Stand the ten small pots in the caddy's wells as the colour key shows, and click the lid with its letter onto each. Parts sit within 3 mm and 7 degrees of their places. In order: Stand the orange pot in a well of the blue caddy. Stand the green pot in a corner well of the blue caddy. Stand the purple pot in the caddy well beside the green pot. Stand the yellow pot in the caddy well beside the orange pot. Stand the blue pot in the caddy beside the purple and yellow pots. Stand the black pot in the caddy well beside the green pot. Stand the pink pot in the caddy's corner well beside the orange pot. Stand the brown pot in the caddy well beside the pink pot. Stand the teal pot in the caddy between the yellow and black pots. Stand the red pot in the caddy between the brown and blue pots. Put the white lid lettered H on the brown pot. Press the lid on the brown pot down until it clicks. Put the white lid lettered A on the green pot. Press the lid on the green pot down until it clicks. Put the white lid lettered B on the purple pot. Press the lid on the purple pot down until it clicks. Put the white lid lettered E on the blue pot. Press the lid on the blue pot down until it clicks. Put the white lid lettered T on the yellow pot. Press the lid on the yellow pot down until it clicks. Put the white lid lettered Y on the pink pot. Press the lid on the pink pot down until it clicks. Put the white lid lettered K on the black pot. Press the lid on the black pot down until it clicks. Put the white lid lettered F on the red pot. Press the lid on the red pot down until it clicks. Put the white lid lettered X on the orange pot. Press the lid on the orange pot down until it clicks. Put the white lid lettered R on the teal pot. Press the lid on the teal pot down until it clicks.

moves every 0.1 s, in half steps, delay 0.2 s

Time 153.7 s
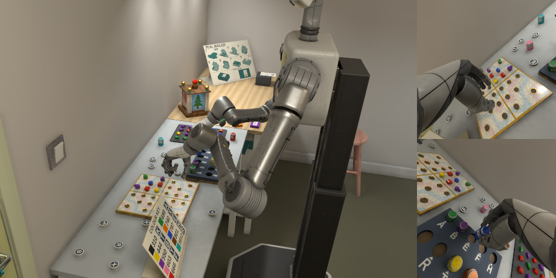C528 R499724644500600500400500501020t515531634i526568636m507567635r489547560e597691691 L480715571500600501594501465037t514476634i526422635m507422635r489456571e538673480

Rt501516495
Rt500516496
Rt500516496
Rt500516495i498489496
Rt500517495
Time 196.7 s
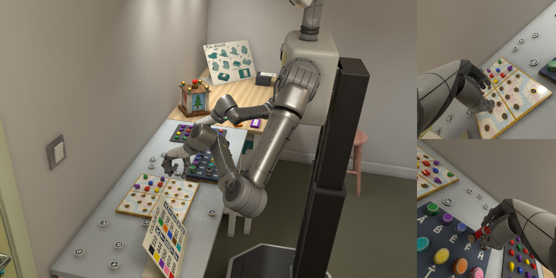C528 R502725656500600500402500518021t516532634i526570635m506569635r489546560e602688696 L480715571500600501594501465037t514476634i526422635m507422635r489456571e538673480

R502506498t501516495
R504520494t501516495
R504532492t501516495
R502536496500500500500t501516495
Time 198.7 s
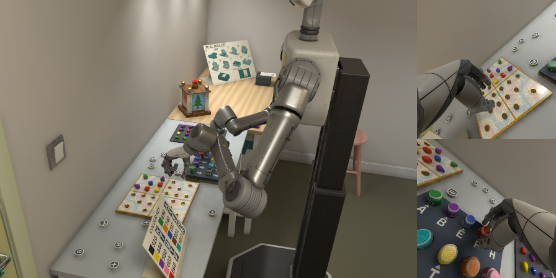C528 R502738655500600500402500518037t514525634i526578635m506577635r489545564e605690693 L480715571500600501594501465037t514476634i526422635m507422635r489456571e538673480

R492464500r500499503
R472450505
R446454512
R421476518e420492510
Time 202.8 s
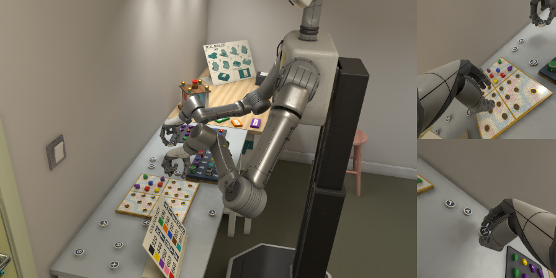C528 R465731664499600500402499518023t515530634i526570635m507569635r489544563e572685694 L480715571500600501594501465037t514476634i526422635m507422635r489456571e538673480

R609470511t500515496r500501499
R607478511t500515496r500502499
R594490508t500515496
R576498507t500515496
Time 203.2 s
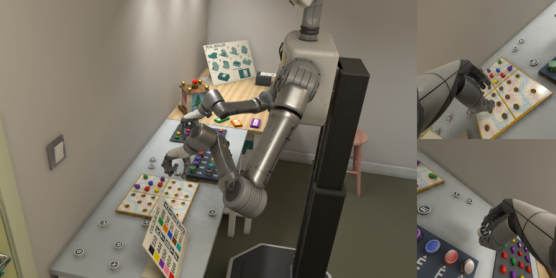C528 R487723666499600500402499518023t515530634i526570635m507569635r489545561e591685702 L480715571500600501594501465037t514476634i526422635m507422635r489456571e538673480

R550504504t500515496
R528506503500500498500t500515496
R514506501t500515496
Rt500515496
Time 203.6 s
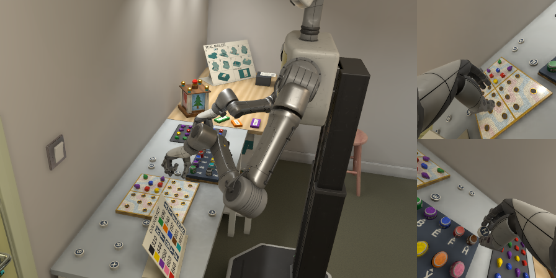C528 R503722668499600500402499518023t515530634i525570635m507569635r489547560e606683704 L480715571499600501594501465037t514476634i526422635m507422635r489456571e538673480

R504500500t500515496
R504498500t500515496
Rt500515496
Rt500515496
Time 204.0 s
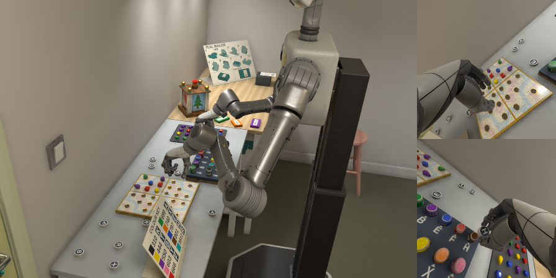C528 R505723668500600500402500518023t515530634i525570635m507569635r489547560e608683704 L480715571500600501594501465037t514476634i526422635m507422635r489456571e538673480

Rt500515496
Rt500515496
R502502498t500515496
R502518496t500515496
R500534494t500515496m500493498e500506492
R500538494t500515496e502506492
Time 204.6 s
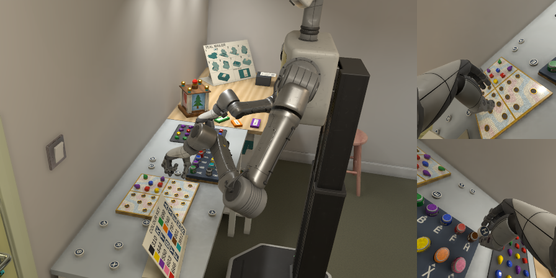C528 R505724668500600500402500518023t515530634i525570635m507569635r489547560e608683704 L480715571500600501594501465037t514476634i526422635m507422635r489456571e538673480

R500536496t500515496
R502528498t500515496
R504518500t500511498i499494499m500494498
R504514500t500504499i500498499m500498499
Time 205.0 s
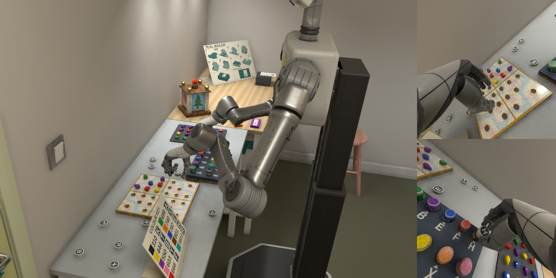C528 R505731667500600500402500518023t515530634i526570635m507569635r489547560e608685702 L480715571500600501594501465037t514476634i526422635m507422635r489456571e538673480

R502510500t500499500i500501500m500501500
R500504500
R502502500i500501500m500501500
Rt500499500i500501500m500501500
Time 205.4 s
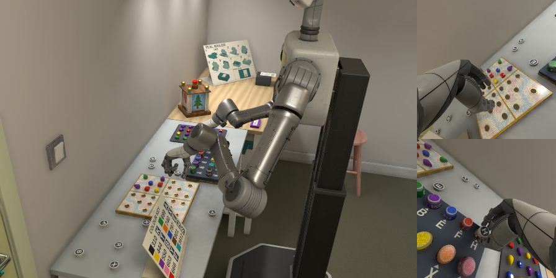C528 R505735667500600500402500518026t515529634i526571635m507570635r489547560e609685701 L480715571500600501594501465037t514476634i526422635m507422635r489456571e538673480

R502500500t500497500i500503500m500503500
Rt499494500i500507500m500508500r500499503
R502494500i500505500r500497506
R502488500t500498500m500504500r500497507
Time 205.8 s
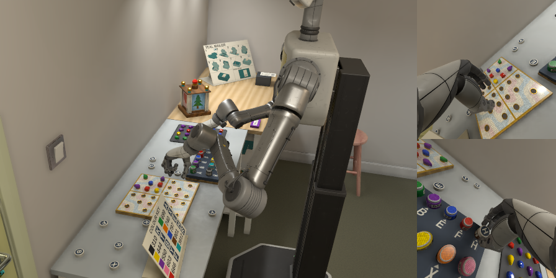C528 R505735667500600500402500518030t515527634i526574635m507573635r489547560e609685701 L480715571500600501594501465037t514476634i526422635m507422635r489456571e538673480

R498478500r500498507
R494470500500500502500
R486472501500500506500r500500503
R474482501500500510500
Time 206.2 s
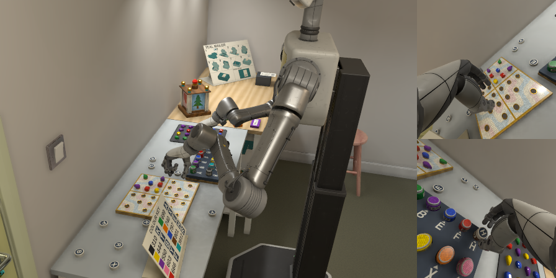C528 R504732667500600500402500518038t514523634i526578635m507578636r489543569e609685701 L480715571500600501594501465037t514476634i526422635m507422635r489456571e538673480

R472494501503500512500
R476504503502500510500
R486512503
R496518500
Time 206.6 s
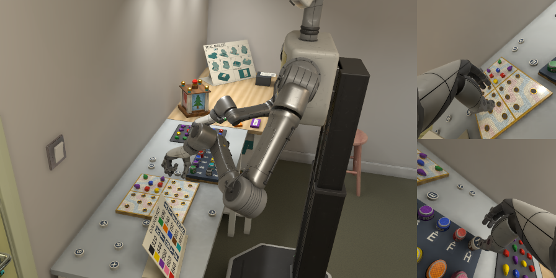C528 R499729667493600501402493518038t514524634i526578635m507578636r489544571e607686701 L480715571500600501594501465037t514476634i526422635m507422635r489456571e538673480

R502522500
R504524502t500499501e504500498
R504526502e504502498
Re506504494
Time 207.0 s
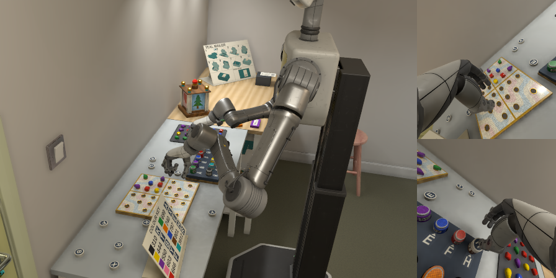C528 R497731668492600501402492518038t514524633i526578635m507578636r489544571e606686700 L480715571499600501594501465037t514476634i526422635m507422635r489456571e538673480

Rt499497501
hold
R504526502t499496502
R504518502
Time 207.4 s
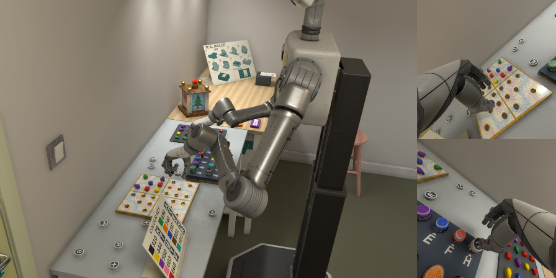C528 R497731668493600501402493517037t514525633i526578635m507578636r489544571e605686701 L480715571499600501594501465037t514476634i526422635m507422635r489456571e537673480

R504506502
R498494500
R492482498t499496501
R471478489
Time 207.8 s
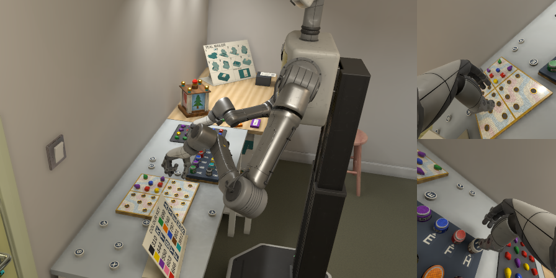C528 R497731668493600501402493517038t514524635i526578635m507578636r489544571e605686701 L480715571500600501594501465037t514476634i526422635m507422635r489456571e537673480

R441482479500500500500t500501499
R415494472500500498500e403508480
R401504470500500496500t500502499
R399510470500500494500
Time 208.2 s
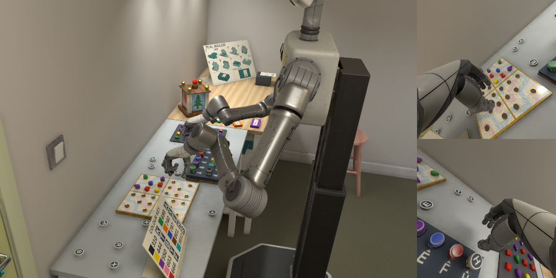C528 R488728665493600501402493518040t514522635i526578635m507578636r489544571e598687699 L480715571499600501594501465037t514476634i526422635m507422635r489456571e538673480

R399510468500500496500
R402510468498500496500
R405514470498500496500
R415516474500500498500e412480462
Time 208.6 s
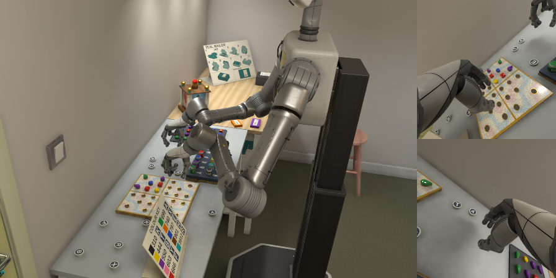C528 R468730659497600501402497518039t514523634i526578635m507578636r489544571e575687692 L480715571500600501594501465037t514476634i526422635m507422635r489456571e538673480

R431516479500500498500
R453514486
R474508493
R488504497
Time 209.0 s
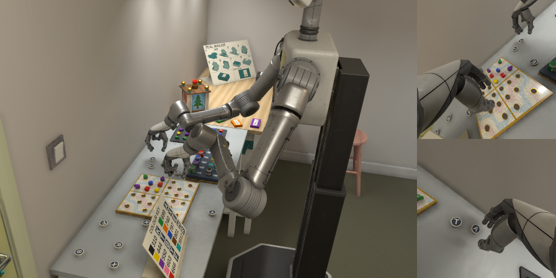C528 R448734653501600500402501518039t514523634i526578635m507578636r489544571e556684683 L480715571500600501594501465037t514476634i526422635m507422635r489456571e538673480

hold
R500500500
hold
hold
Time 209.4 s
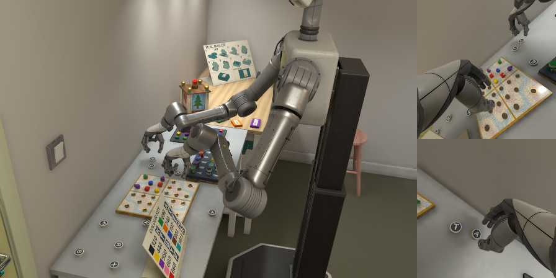C528 R445736652500600500402500518039t514523634i526578635m507578636r489544571e553683681 L480715571500600501594501465037t514476634i526422635m507422635r489456571e538673480

hold
R498516498
R496532494
R496540494
R498538498t500502500i500499500m500498500
